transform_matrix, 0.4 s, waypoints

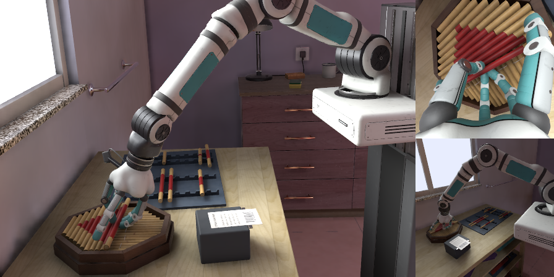R 742 205 62, 37 -8 -92, -91 15 -38, 11, tips 0 -13 147, 95 -31 142, 8 11 146, -8 11 147, -96 -31 142. Base. Camera 649 1249 588, -11 -94 -31, -99 13 -4
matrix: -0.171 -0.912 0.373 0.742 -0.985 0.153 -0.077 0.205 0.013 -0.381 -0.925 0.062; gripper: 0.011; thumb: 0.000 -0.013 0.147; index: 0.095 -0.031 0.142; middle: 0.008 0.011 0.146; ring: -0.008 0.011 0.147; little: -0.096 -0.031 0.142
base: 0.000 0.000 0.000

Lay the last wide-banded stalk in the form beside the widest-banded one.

matrix: -0.171 -0.912 0.373 0.743 -0.985 0.153 -0.077 0.205 0.013 -0.380 -0.925 0.060; gripper: 0.014; thumb: 0.000 -0.014 0.147; middle: 0.009 0.012 0.146; ring: -0.009 0.012 0.147
